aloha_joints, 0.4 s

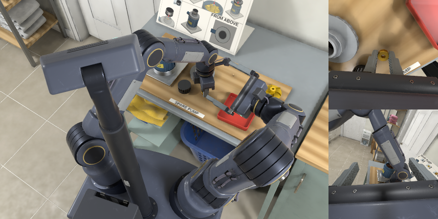R joints 19 -9 -7 132 69 79 25, 331 -142 362, 37 92 -7, 85 -31 42, 110. L joints -37 63 -18 77 -2 51 150, 511 -37 42, 0 0 -100, -86 -52 0, 24. Torso joints 567. Camera -342 -284 1244, 50 26 -83, 35 -93 -8
[-0.649, 1.102, -0.309, 1.342, -0.041, 0.886, 2.627, 0.22, 0.338, -0.156, -0.121, 2.306, 1.201, 1.382, 0.443, 1.00, 0.567]

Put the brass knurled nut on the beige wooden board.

[-0.645, 1.109, -0.309, 1.343, -0.041, 0.878, 2.624, 0.00, 0.338, -0.156, -0.121, 2.306, 1.201, 1.382, 0.444, 1.00, 0.566]
